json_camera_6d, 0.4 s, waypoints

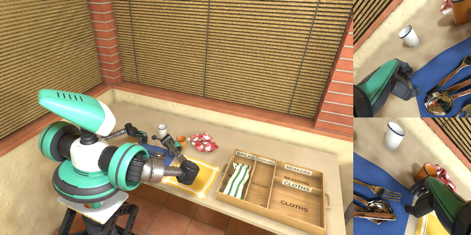R -27 246 1653, 1 84 54, 44 -49 75, 37, tips 15 21 124, 21 73 125, 4 73 125, -12 73 122, -28 76 109. L -242 192 1746, 2 85 53, -43 49 -76, 37, tips 15 -21 124, 21 -73 125, 4 -73 125, -12 -74 122, -28 -76 109. Base. Camera 1915, -1 -84 -54
{"right": {"position": [-0.027, 0.246, 1.653], "rotation": [-0.897, -0.234, 0.375, 0.442, -0.485, 0.754], "gripper": 0.037, "thumb": [0.015, 0.021, 0.124], "index": [0.021, 0.073, 0.125], "middle": [0.004, 0.073, 0.125], "ring": [-0.012, 0.073, 0.122], "little": [-0.028, 0.076, 0.109]}, "left": {"position": [-0.242, 0.192, 1.746], "rotation": [0.904, 0.215, -0.370, -0.428, 0.489, -0.760], "gripper": 0.037, "thumb": [0.015, -0.021, 0.124], "index": [0.021, -0.073, 0.125], "middle": [0.004, -0.073, 0.125], "ring": [-0.012, -0.074, 0.122], "little": [-0.028, -0.076, 0.109]}, "base": [0.000, 0.000, 0.000]}

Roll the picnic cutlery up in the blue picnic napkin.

{"right": {"position": [-0.026, 0.251, 1.657], "rotation": [-0.897, -0.234, 0.376, 0.442, -0.485, 0.754], "gripper": 0.037, "thumb": [0.015, 0.020, 0.124], "index": [0.021, 0.073, 0.125], "middle": [0.004, 0.073, 0.126], "ring": [-0.012, 0.074, 0.122], "little": [-0.027, 0.075, 0.109]}, "left": {"position": [-0.242, 0.197, 1.750], "rotation": [0.904, 0.215, -0.370, -0.428, 0.489, -0.760], "gripper": 0.038, "thumb": [0.015, -0.020, 0.124], "index": [0.021, -0.072, 0.125], "middle": [0.003, -0.073, 0.125], "ring": [-0.012, -0.074, 0.122], "little": [-0.028, -0.076, 0.109]}, "base": [0.000, 0.000, 0.000]}
